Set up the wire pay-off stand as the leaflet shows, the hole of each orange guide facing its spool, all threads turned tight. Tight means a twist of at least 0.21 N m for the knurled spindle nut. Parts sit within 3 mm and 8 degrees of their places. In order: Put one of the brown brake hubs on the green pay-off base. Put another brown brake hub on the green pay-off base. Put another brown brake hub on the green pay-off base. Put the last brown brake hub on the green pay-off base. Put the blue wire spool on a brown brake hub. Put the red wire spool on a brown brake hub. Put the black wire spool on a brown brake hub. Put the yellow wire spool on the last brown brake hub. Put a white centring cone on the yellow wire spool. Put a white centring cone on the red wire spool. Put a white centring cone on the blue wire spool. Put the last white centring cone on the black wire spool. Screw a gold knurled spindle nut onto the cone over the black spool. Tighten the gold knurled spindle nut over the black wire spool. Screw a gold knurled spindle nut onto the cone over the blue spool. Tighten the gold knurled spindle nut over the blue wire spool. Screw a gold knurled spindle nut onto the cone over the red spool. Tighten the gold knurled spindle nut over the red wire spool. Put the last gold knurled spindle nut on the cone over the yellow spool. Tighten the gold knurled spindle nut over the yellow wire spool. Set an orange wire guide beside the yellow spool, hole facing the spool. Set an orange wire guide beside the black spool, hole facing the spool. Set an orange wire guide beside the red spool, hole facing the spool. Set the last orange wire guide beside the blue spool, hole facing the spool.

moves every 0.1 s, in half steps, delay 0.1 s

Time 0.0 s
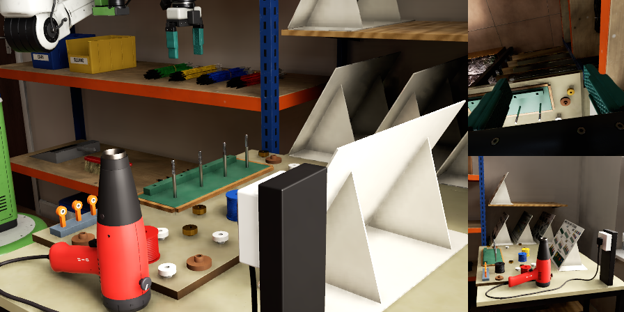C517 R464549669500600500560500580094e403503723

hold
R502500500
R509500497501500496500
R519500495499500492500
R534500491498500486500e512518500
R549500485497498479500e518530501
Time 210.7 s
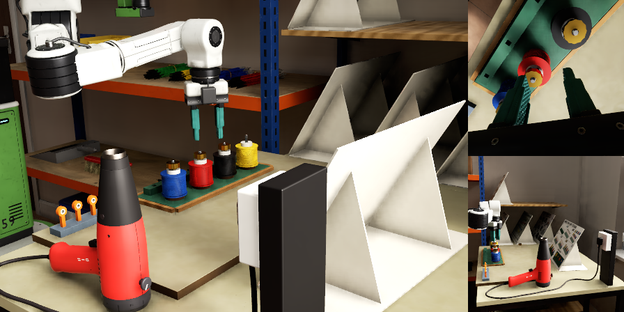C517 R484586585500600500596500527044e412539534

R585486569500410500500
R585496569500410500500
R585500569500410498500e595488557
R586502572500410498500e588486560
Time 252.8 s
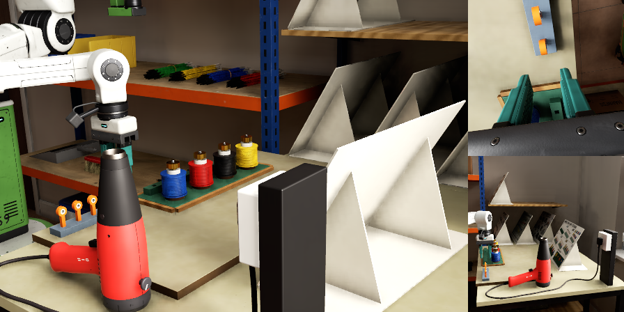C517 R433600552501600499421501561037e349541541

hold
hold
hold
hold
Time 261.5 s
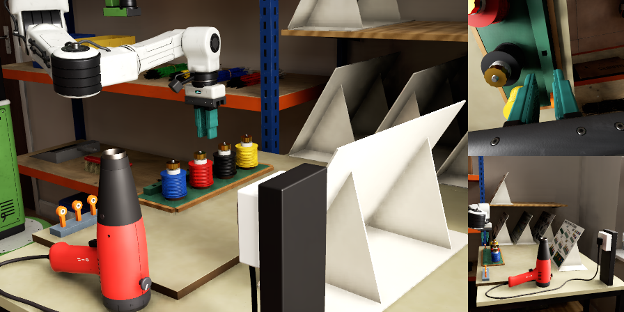C517 R478594607501600501421500561022e416541547

R432500413
R432500413
R433500411e392490482
R433500411
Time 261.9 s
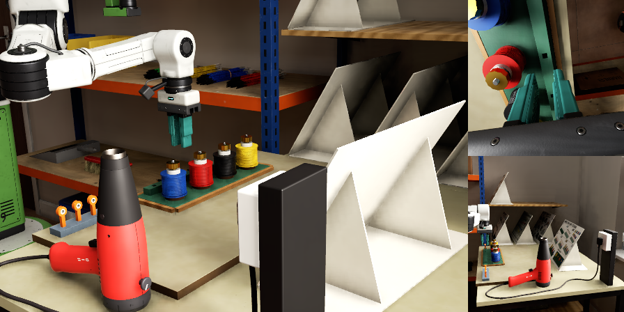C517 R464594589501600501421500561022e392541540

R431500411
R433500411
R433498411
R433498411498500502500e403486512
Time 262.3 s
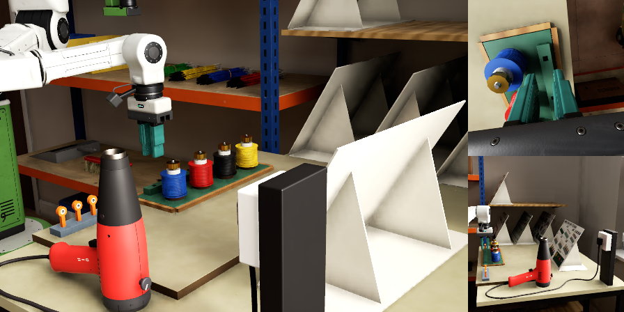C517 R449594570501600501421500561022e368540538

R433500411e409488516
R432502413e414492521
R434506413e424494523
R438512418e436498523
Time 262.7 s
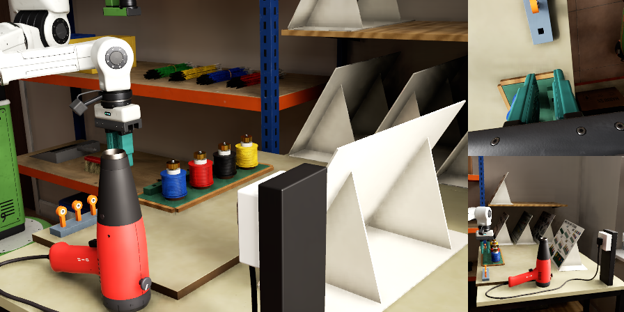C517 R435594551500600500421500561022e349538542

R449520434e448506521
R466524456
R483522477
R493512491
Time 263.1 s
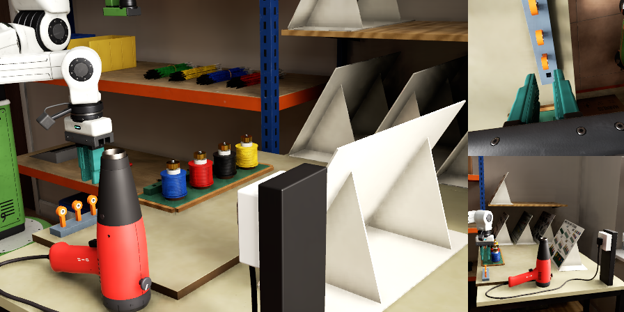C517 R424598537500600500421500561022e338539546

hold
hold
hold
R500510500
R500522502
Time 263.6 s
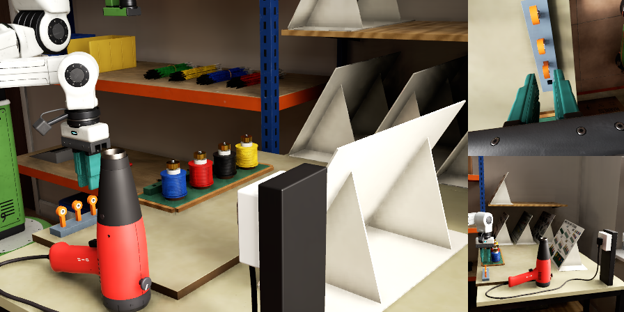C517 R423599536500600500421500561022e337540547

R502532502
R502536500
R500534500
R500526500
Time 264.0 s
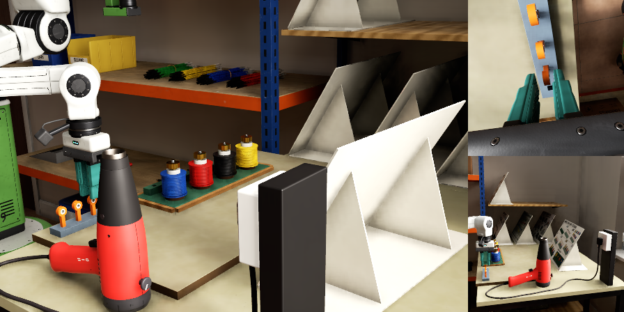C517 R423606536500600500421500561022e338544547

R500514500
R500504500
hold
hold
hold
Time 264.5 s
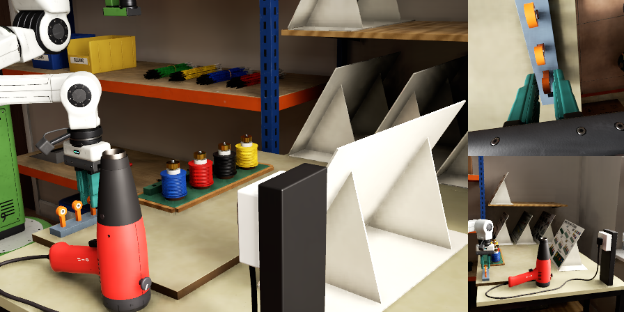C517 R423609536500600500421500561022e338546548

R500500500500500500478
hold
hold
hold
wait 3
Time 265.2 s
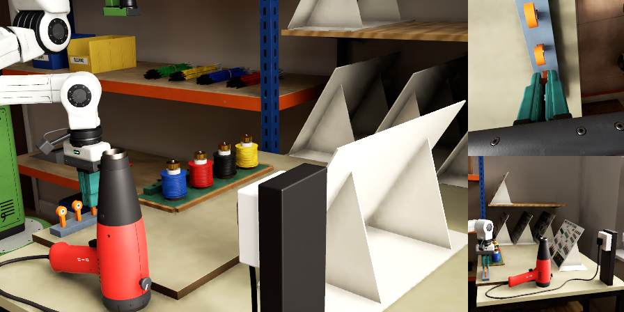C517 R423609536500600500421500561008e338546548

hold
R500488500
R500468500
R502450502
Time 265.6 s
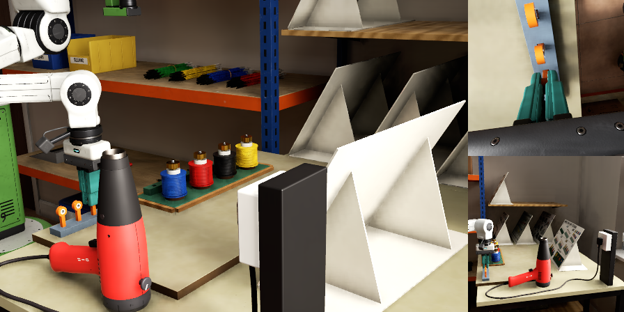C517 R423608536500600500421500561008e338546548

R505438507
R515446522e510468489
R532468545e529480484
R551488566e548494479
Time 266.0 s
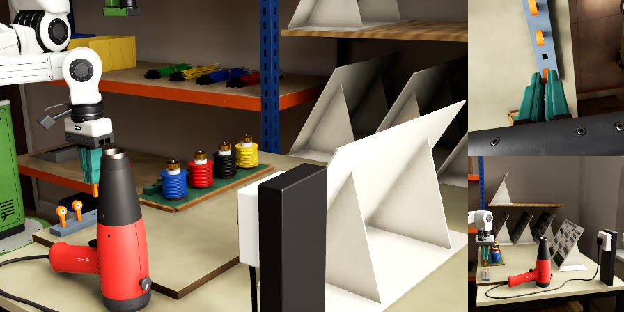C517 R425597539500600500421500561008e338540546

R563496580e562506477
R566500587e576510477
R567500589e584510478
R567500589e592510482
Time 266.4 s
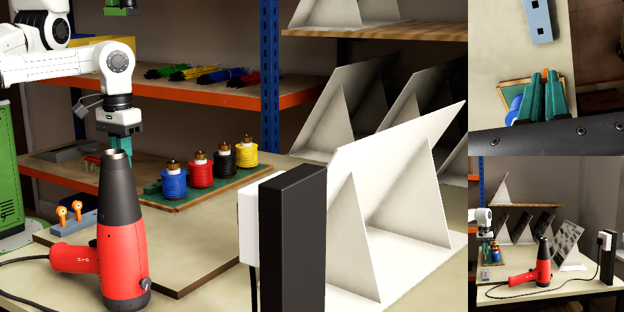C517 R438596556500600500421500561008e351540542

R567498589e597508486
R567500591e602508491
R569500591e609510498
R569500589e611508505
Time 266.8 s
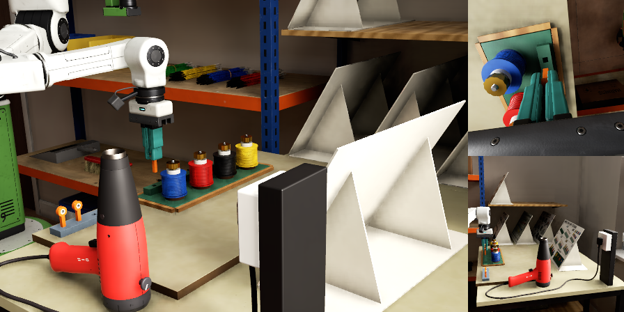C517 R453596575500600500421500561008e372541538

R567498589e613506513
R567500589e610506519
R567500589e609506527
R562500582e600504531
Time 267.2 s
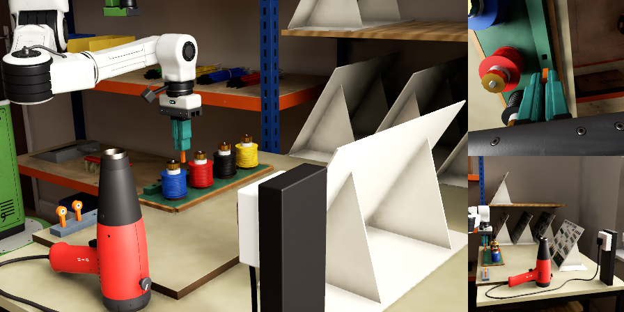C517 R467596594499600500421500561008e397543541

R552504571
R537516550
R520528525
R507528509
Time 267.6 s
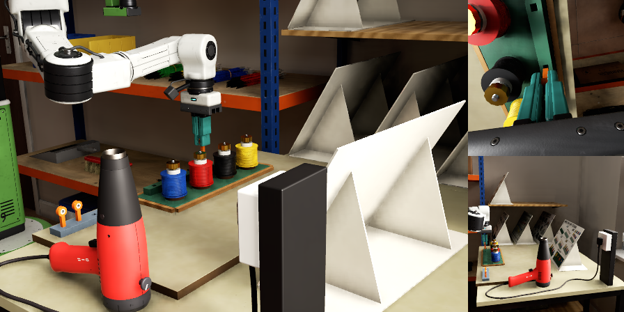C517 R477598607499600500421500561008e415544547

R502516502
R500504500
hold
hold
hold
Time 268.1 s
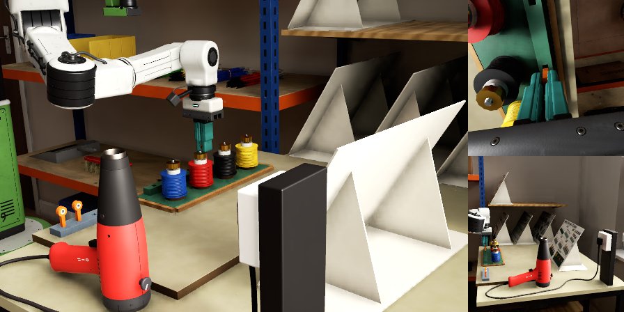C517 R478601607500600500421500561008e416547548

R498506498
R498514498
R498518498
R500518500
R500520500
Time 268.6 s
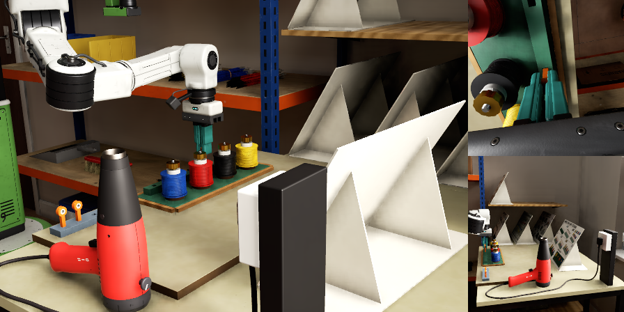C517 R478604607500600500421500561008e415548548

R500520500
R500512500
hold
hold
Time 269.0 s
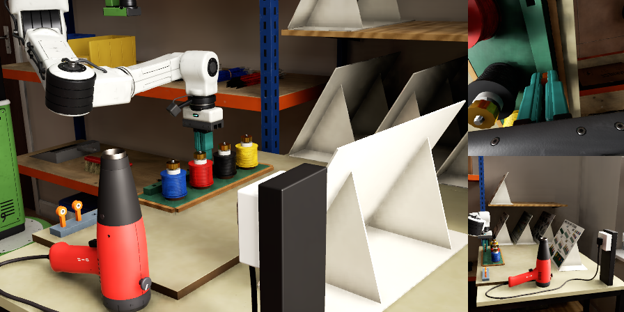C517 R478608607500600500421500561008e415550549

R500500500500500500514
hold
hold
hold
hold
